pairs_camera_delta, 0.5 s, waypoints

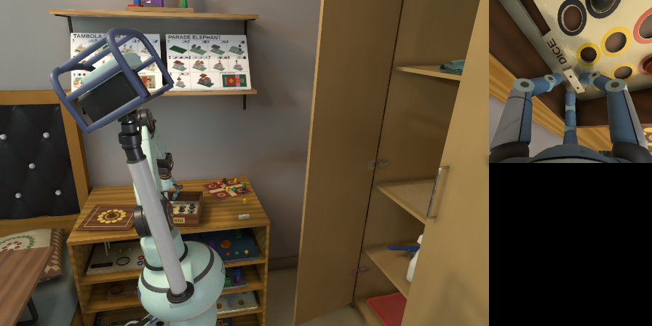R -394 190 1753, 0 83 56, -85 29 -43, 31, tips 0 -24 147, 21 12 146, -20 11 146. Base. Camera 858, 1 -93 -36

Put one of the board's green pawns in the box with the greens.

position x=+1 y=-69 z=-30 grip=+1 thumb thumb_x=+0 thumb_y=+0 thumb_z=+0 index index_x=+0 index_y=+0 index_z=+0 middle middle_x=-1 middle_y=+1 middle_z=+0 | base forward=+0 left=+0 turn_left=+0.0
